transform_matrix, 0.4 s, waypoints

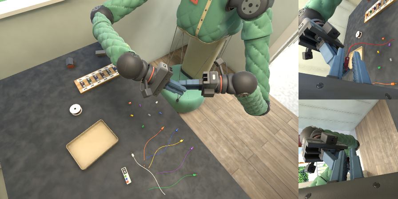R 671 304 252, -52 75 -41, 53 -10 -84, 7. L 648 288 249, 60 -76 -23, -30 5 -95, 17. Camera 998 452 742, -37 -35 -86, -72 70 3
right matrix: 0.667 0.532 -0.522 0.671 0.659 -0.095 0.746 0.304 0.347 -0.842 -0.414 0.252; gripper: 0.007
left matrix: -0.741 -0.296 0.603 0.648 -0.643 0.054 -0.764 0.288 0.194 -0.954 -0.231 0.249; gripper: 0.017

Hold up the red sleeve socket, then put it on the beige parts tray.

right matrix: 0.668 0.531 -0.521 0.674 0.659 -0.095 0.746 0.302 0.347 -0.842 -0.414 0.254; gripper: 0.000
left matrix: -0.743 -0.296 0.601 0.644 -0.641 0.054 -0.766 0.291 0.194 -0.954 -0.230 0.250; gripper: 0.022
